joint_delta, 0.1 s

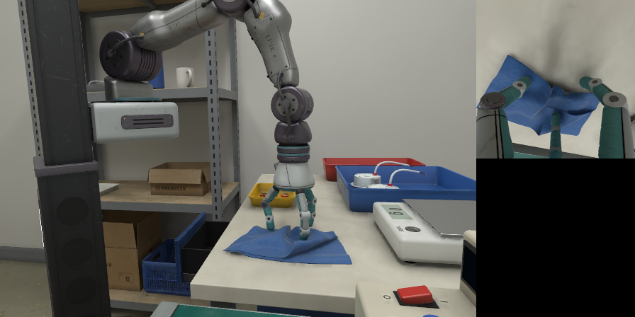R joints 60 67 97 16 -7, 249 -332 770, 0 -1 -100, 59 -80 1, 76, tips 0 -45 123, 39 22 124, -39 22 124. Torso joints 666. Camera -153 -757 987, 54 83 -14, 83 -55 -3

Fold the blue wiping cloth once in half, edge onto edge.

R500483509508500489t500510500i491495500m509495500
